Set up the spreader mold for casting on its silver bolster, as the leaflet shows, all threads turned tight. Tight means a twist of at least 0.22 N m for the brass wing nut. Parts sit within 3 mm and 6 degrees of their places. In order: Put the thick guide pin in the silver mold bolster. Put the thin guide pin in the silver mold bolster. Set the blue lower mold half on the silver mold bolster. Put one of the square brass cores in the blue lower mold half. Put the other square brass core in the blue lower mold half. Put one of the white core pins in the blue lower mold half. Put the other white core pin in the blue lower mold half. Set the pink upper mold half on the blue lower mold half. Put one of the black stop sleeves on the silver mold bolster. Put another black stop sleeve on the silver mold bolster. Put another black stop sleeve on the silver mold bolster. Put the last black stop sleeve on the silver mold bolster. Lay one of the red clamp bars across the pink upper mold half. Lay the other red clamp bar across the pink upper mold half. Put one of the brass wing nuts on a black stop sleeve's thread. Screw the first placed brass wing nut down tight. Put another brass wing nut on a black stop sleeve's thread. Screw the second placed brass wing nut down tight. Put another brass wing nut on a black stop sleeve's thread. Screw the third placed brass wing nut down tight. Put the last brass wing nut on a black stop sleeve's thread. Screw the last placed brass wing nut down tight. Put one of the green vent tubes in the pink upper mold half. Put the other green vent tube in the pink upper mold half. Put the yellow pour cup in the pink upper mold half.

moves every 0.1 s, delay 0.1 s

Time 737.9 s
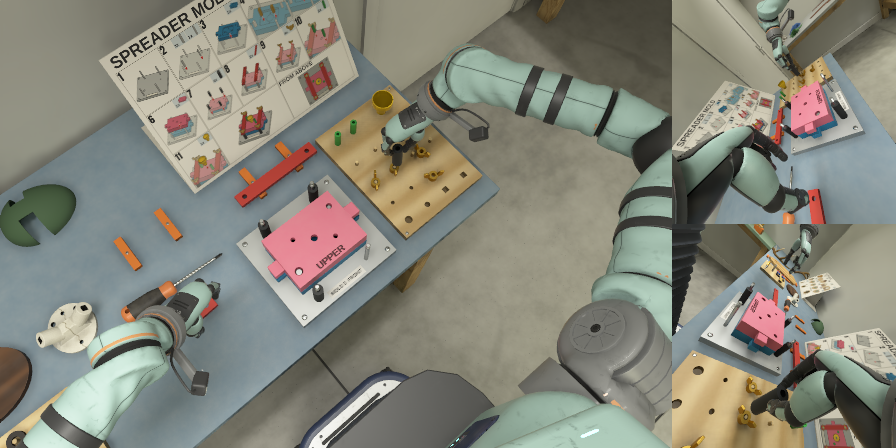C570 R524712359501600502404502473004t513529604i513554605m506537554e610656334 L450703290500600500468500405027t513488605i513433605m506463562e408650203

R484486451499497500500e500493501
R484486450499496500500e495494503
R484485451499496500500e494496504
R485486453499496501500
R486489456499497501500
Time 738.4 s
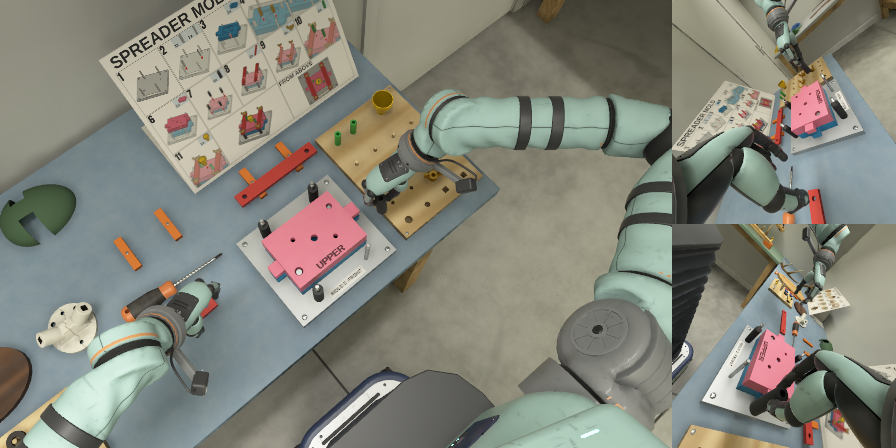C570 R515705333501600502406502467005t513528604i513554605m506538552e608653335 L450703290500600500468500405027t513488605i513433605m506463562e408650203

R490496468499498500500
R495503483
R498503492
hold
R500499499500499501500
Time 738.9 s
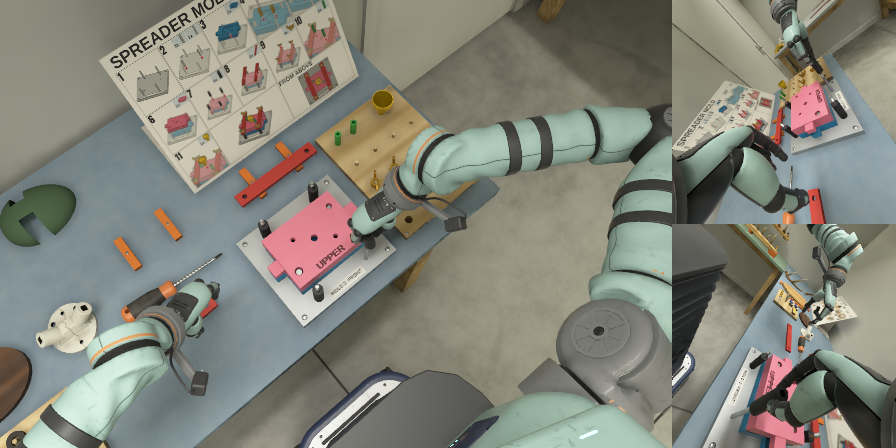C570 R511705321501600501406502465005t513528604i514554605m506538552e604655337 L450703290500600500468500405027t513488605i513433605m506463562e408650203

hold
R500498499500500500500
hold
hold
hold
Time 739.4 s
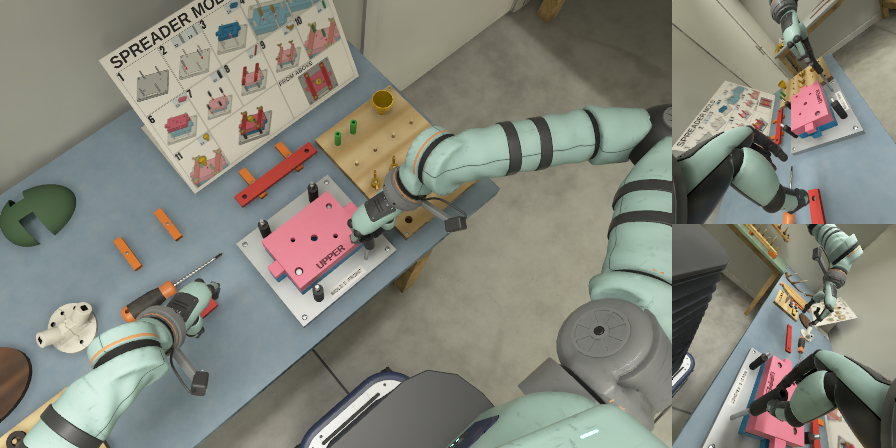C570 R511705321501600501407501464005t513528604i514554605m506538552e604655337 L450703290500600500468500405027t513488605i513433605m506463562e408650203

hold
R501499499t501508498i501490497
R502499499
hold
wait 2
R502500501498500505500
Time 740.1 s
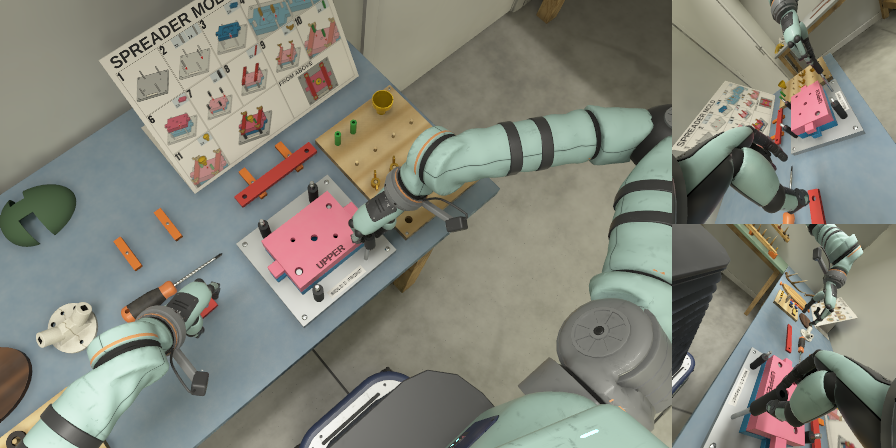C570 R512705321501600501407501464005t513528604i513553605m506538552e605655336 L450703290500600500468500405027t513488605i513433605m506463562e408650203

R504501502496500510500
R504502501497500508500
R502502500
R500502499
R499503499
